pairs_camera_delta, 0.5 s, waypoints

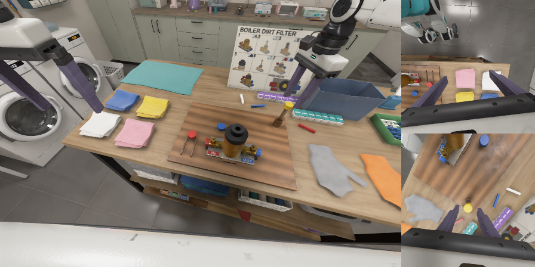R 344 -129 517, 0 62 78, -20 -77 61, 56. L -320 -69 341, 0 61 79, -100 -5 4, 128. Camera 488, 0 -61 -79

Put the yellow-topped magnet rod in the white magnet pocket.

R: position x=+0 y=+16 z=+20 rotation rx=+0.3 ry=+0.2 rz=-0.1 | L: position x=+0 y=+0 z=+0 rotation rx=+0.0 ry=-0.1 rz=-0.1
